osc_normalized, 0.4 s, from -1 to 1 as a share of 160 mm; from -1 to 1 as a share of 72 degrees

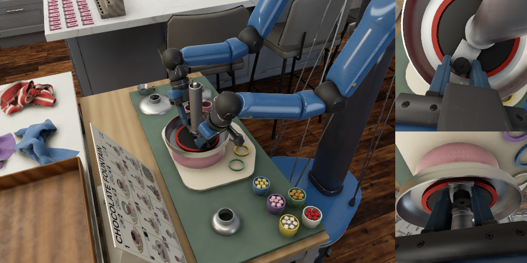R 563 -61 116, -8 45 -89, -98 -19 0, 33. L 560 64 116, 16 -42 -89, -93 -36 0, 33. Base. Camera 845 814 835, -25 -72 -64, -93 36 -3

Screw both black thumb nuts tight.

[0.017, 0.011, 0.003, 0.000, 0.002, 0.566, 0.30, -0.009, -0.016, 0.000, -0.001, 0.001, 0.566, 0.30, 0.000, 0.000, 0.000]
